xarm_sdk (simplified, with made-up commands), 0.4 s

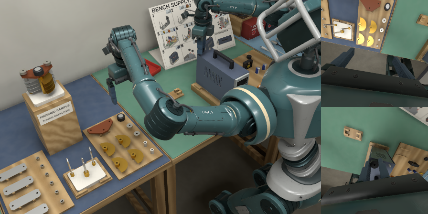R 489 24 198, -1 1 -100, 50 -86 -1, 23. L 344 446 272, 0 0 -100, 0 -100 0, 110. Base. Camera -458 839 1001, 63 -40 -67, -57 -82 -4
right.set_servo_cartesian([488.6, 24.2, 198.1, -179.5, 0.2, 30.2])
right.set_gripper_position(176)
left.set_servo_cartesian([343.7, 445.7, 272.4, -180.0, -0.1, 0.1])
left.set_gripper_position(850)
base.move(0.0, 0.0, 0.0)

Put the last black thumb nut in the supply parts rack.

right.set_servo_cartesian([488.6, 24.2, 200.1, -179.5, 0.1, 30.2])
right.set_gripper_position(154)
left.set_servo_cartesian([343.6, 445.6, 272.6, -180.0, -0.1, 0.1])
